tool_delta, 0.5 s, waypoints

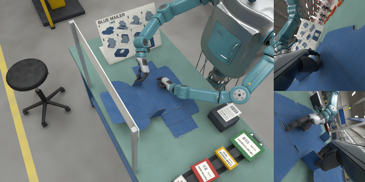R 18 1062 807, -37 88 -29, 50 -7 -86, 0, tips 15 40 124, 22 52 125, 5 52 125. L 148 1140 794, -46 88 13, 34 31 -89, 0, tips 32 -78 95, 31 -111 120, 6 -40 64. Base. Camera 1135, 0 83 56, 100 0 0

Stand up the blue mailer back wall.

R520502489500501500500t504529485i498483491m500489495 L502507508496500501500t500500500i498516505m500499500 B500500500
